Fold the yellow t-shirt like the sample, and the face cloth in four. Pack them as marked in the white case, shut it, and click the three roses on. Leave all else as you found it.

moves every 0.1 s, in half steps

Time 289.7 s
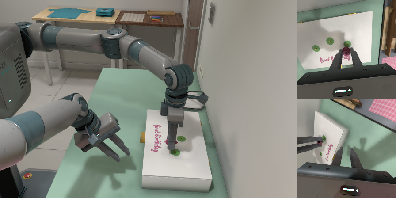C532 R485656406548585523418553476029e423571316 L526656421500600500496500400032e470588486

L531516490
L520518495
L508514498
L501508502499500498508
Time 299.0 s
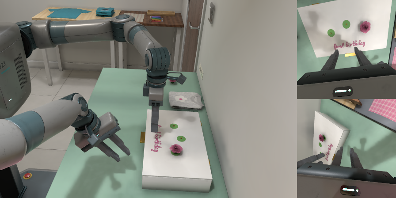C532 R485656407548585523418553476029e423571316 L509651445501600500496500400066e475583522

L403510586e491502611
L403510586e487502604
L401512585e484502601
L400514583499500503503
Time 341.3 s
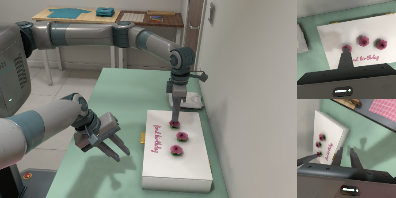C532 R485656407548585523418553476029e423571316 L532655457500600501496501400000e476590522

hold
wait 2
L496504502
L496510502
L497516504
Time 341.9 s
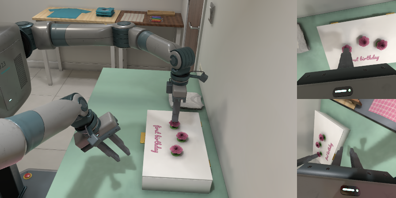C532 R485656407548585523418553476029e423571316 L532655457500600501496501400000e476590522

L499518503
hold
L499516503
L499514503
hold
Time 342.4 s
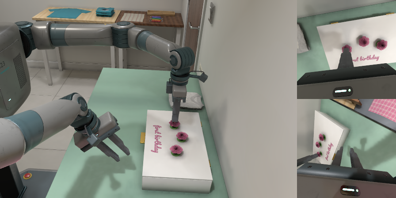C532 R484656407548585523418553476029e423571316 L532655457500600501496501400000e476591521

hold
L497512504
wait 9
L499506503
L499500503
L499494503
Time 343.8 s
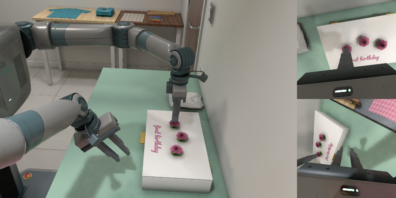C532 R484656407548585523418553476029e423571316 L532655457500600501496501400000e476591521

L497490504500500500540
L497488504499500498540
L496488502499500498540
L496492502499500498525
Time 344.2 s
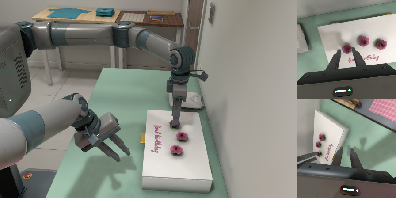C532 R485656407548585523418553476029e423571316 L532654457500600501496501400046e476590522

hold
hold
hold
hold
L498506501499500503497
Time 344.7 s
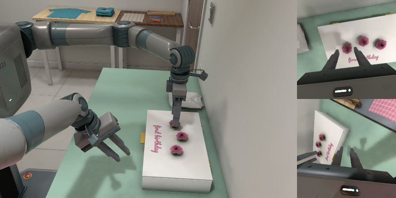C532 R485656407548585523418553476029e423571316 L532654457501600500496500400062e476590522

L497514499499500503496
L497524499
L497526499500500500497
L496528502
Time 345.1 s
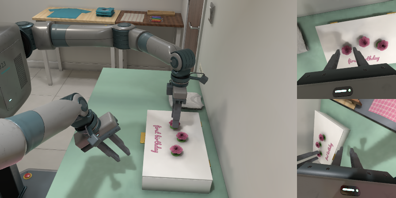C532 R485656406548585523418553476029e423571316 L532658457499600500496500400055e476592521

L496526502
L496520502
hold
hold
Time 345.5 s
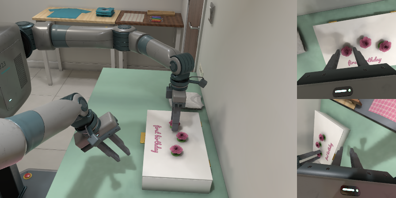C532 R485656407548585523418553476029e423571316 L532661457500600500496500400055e476594522

hold
hold
L499498503500500500497
L499498503500500500496
L499498503500500500497
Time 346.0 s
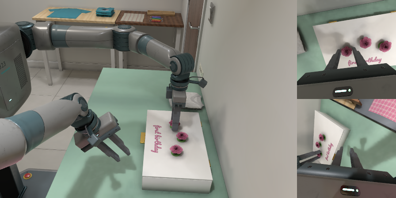C532 R485656407548585523418553476029e423571316 L532661457500600500496500400051e476594521

hold
L496498502500500500497
hold
L496498502500500500497
